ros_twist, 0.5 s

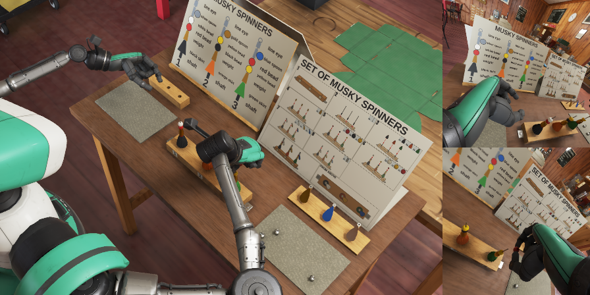R 523 -117 162, 1 0 -100, 100 1 1, 2, tips 18 34 106, 19 58 108, 7 44 64, -10 42 57, -22 41 53. L 542 257 178, 12 -86 -50, -99 -13 0, 14, tips 15 -27 124, 15 -68 126, 6 -43 74, -10 -40 66, -21 -39 60. Base. Camera -10 -590 1181, 42 43 -80, 72 -69 1

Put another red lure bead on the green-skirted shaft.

right_twist: {linear: {x: -0.001, y: 0.011, z: -0.002}, angular: {x: 0.00, y: 0.00, z: 0.00}}
right_gripper: {position: 0.000}
right_thumb: {thumb_x: 0.000, thumb_y: 0.000, thumb_z: 0.000}
right_index: {index_x: 0.000, index_y: 0.000, index_z: 0.000}
right_middle: {middle_x: 0.000, middle_y: 0.000, middle_z: 0.000}
right_ring: {ring_x: 0.000, ring_y: 0.000, ring_z: 0.000}
right_little: {little_x: 0.000, little_y: 0.000, little_z: 0.000}
left_twist: {linear: {x: 0.000, y: 0.000, z: 0.000}, angular: {x: 0.00, y: 0.00, z: 0.00}}
left_gripper: {position: 0.014}
left_thumb: {thumb_x: 0.000, thumb_y: 0.000, thumb_z: 0.000}
left_index: {index_x: 0.000, index_y: 0.000, index_z: 0.000}
left_middle: {middle_x: 0.000, middle_y: 0.000, middle_z: 0.000}
left_ring: {ring_x: 0.000, ring_y: 0.000, ring_z: 0.000}
left_little: {little_x: 0.000, little_y: 0.000, little_z: 0.000}
cmd_vel: {linear: {x: 0.000, y: 0.000}, angular: {z: 0.000}}
